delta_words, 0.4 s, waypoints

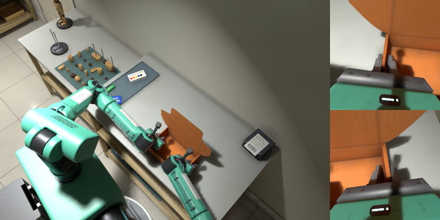R 147 1350 558, 54 77 35, 69 -18 -70, 29. L -17 1338 710, 36 76 54, 70 16 -70, 18. Base. Camera 1380, 0 83 55, 100 0 0

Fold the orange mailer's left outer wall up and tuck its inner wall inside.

R right 1 down 6 near 1 tipright 1 close 1 L left 8 down 3 away 11 tipaway 1 ccw 1 tipleft 1 open 6 B500500500
